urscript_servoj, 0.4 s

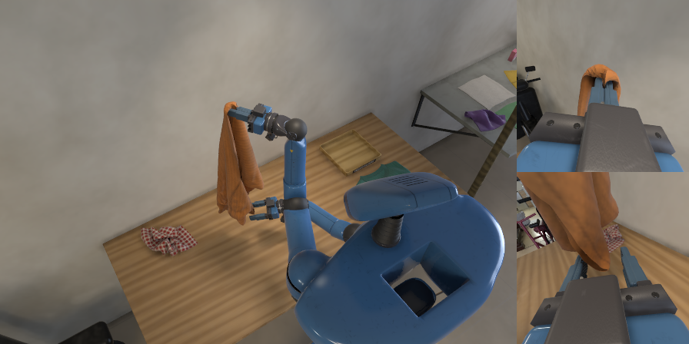R joints -11 26 55 81 -49 -91, 682 69 1061, 48 85 -21, 87 -49 0, 59. L joints -29 73 99 -65 -84 8, 647 131 1744, 82 57 4, 57 -82 0, 5. Torso joints 837. Base. Camera -347 618 2741, 56 -32 -77, -53 -85 -3
servoj([-0.1908, 0.4589, 0.9642, 1.4155, -0.8485, -1.5856]) # right
rq_move(94) # right
servoj([-0.5057, 1.2671, 1.7318, -1.1259, -1.4709, 0.1329]) # left
rq_move(243) # left
set_torso([0.837])
set_base([0.000, 0.000, 0.0000])

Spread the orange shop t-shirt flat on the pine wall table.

servoj([-0.1908, 0.4595, 0.9630, 1.4157, -0.8486, -1.5855]) # right
rq_move(203) # right
servoj([-0.5065, 1.2671, 1.7312, -1.1291, -1.4692, 0.1340]) # left
rq_move(249) # left
set_base([0.000, 0.000, -0.0003])
